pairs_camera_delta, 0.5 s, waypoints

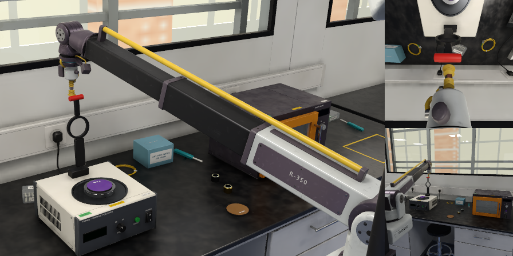R -373 -103 1730, -5 93 37, -59 27 -76, 40. Camera 954, 6 -93 -37

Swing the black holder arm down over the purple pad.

position x=-1 y=+16 z=+6 rotation rx=+0.1 ry=+0.0 rz=+0.0
